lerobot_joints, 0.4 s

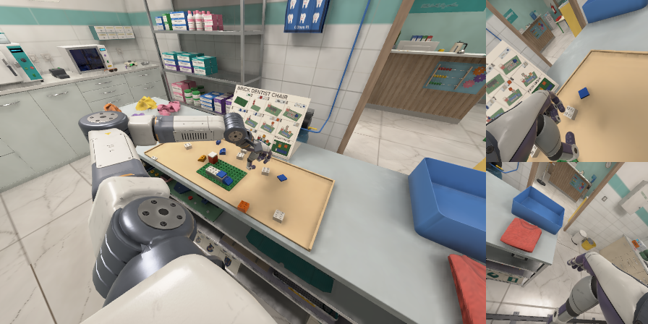R joints -50 79 98 115 94 -100 15, 351 -486 308, 0 0 -100, 100 0 0, 96, tips 15 -12 123, 21 106 124, 4 106 125, -13 107 122, -28 104 102. L joints 54 94 -59 119 74 -51 28, 469 425 82, -1 0 -100, -100 7 1, 26, tips 16 -19 106, 16 -75 108, 6 -44 74, -10 -40 66, -22 -39 60. Torso joints 655. Base. Head 52 39. Camera 103 67 518, 48 61 -63, 78 -62 0
{"right_j1.pos": -50.1, "right_j2.pos": 79.4, "right_j3.pos": 98.3, "right_j4.pos": 115.2, "right_j5.pos": 94.4, "right_j6.pos": -100.3, "right_j7.pos": 14.9, "right_grip.pos": 100, "right_thumb_x.pos": 14.9, "right_thumb_y.pos": -12.0, "right_thumb_z.pos": 123.1, "right_index_x.pos": 21.1, "right_index_y.pos": 105.6, "right_index_z.pos": 124.2, "right_middle_x.pos": 3.9, "right_middle_y.pos": 106.3, "right_middle_z.pos": 125.3, "right_ring_x.pos": -12.6, "right_ring_y.pos": 106.7, "right_ring_z.pos": 121.6, "right_little_x.pos": -28.1, "right_little_y.pos": 104.4, "right_little_z.pos": 102.2, "left_j1.pos": 54.0, "left_j2.pos": 94.0, "left_j3.pos": -58.8, "left_j4.pos": 118.7, "left_j5.pos": 73.6, "left_j6.pos": -51.1, "left_j7.pos": 27.9, "left_grip.pos": 27, "left_thumb_x.pos": 16.1, "left_thumb_y.pos": -18.7, "left_thumb_z.pos": 106.4, "left_index_x.pos": 16.3, "left_index_y.pos": -75.5, "left_index_z.pos": 107.7, "left_middle_x.pos": 6.1, "left_middle_y.pos": -43.7, "left_middle_z.pos": 74.1, "left_ring_x.pos": -9.8, "left_ring_y.pos": -40.4, "left_ring_z.pos": 65.7, "left_little_x.pos": -21.6, "left_little_y.pos": -39.0, "left_little_z.pos": 59.9, "t1.pos": 654.8, "forward.pos": 0.0, "left.pos": 0.0, "turn_left.pos": 0.0, "pan.pos": 51.6, "tilt.pos": 39.1}

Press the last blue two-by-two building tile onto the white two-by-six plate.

{"right_j1.pos": -50.0, "right_j2.pos": 79.4, "right_j3.pos": 98.3, "right_j4.pos": 115.2, "right_j5.pos": 94.4, "right_j6.pos": -100.3, "right_j7.pos": 14.9, "right_grip.pos": 100, "right_thumb_x.pos": 14.9, "right_thumb_y.pos": -12.0, "right_thumb_z.pos": 123.1, "right_index_x.pos": 21.1, "right_index_y.pos": 105.6, "right_index_z.pos": 124.3, "right_middle_x.pos": 3.9, "right_middle_y.pos": 106.3, "right_middle_z.pos": 125.3, "right_ring_x.pos": -12.6, "right_ring_y.pos": 106.7, "right_ring_z.pos": 121.6, "right_little_x.pos": -28.1, "right_little_y.pos": 104.3, "right_little_z.pos": 102.2, "left_j1.pos": 58.3, "left_j2.pos": 77.1, "left_j3.pos": -59.0, "left_j4.pos": 108.5, "left_j5.pos": 72.9, "left_j6.pos": -56.5, "left_j7.pos": 18.3, "left_grip.pos": 27, "left_thumb_x.pos": 16.0, "left_thumb_y.pos": -18.5, "left_thumb_z.pos": 106.4, "left_index_x.pos": 16.4, "left_index_y.pos": -75.2, "left_index_z.pos": 108.2, "left_middle_x.pos": 6.2, "left_middle_y.pos": -43.7, "left_middle_z.pos": 74.0, "left_ring_x.pos": -9.7, "left_ring_y.pos": -40.4, "left_ring_z.pos": 65.3, "left_little_x.pos": -20.7, "left_little_y.pos": -39.4, "left_little_z.pos": 59.7, "t1.pos": 654.6, "forward.pos": 0.0, "left.pos": -0.1, "turn_left.pos": 0.0, "pan.pos": 51.6, "tilt.pos": 39.1}
